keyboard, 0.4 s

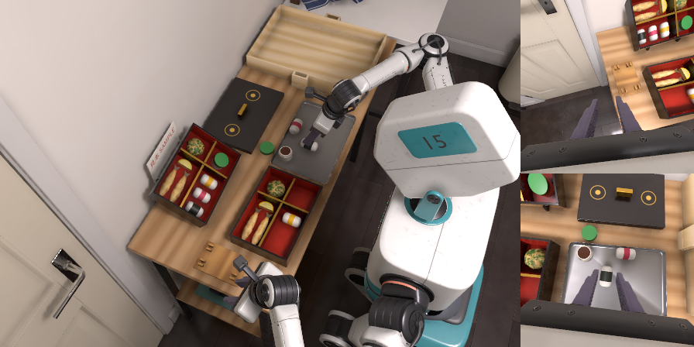R 118 1226 881, -30 94 16, 47 1 88, 41. L -101 1155 360, -42 87 27, 52 -1 85, 40. Camera 1294, -3 85 52, 100 3 0

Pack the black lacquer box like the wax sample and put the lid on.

R> f8 s1
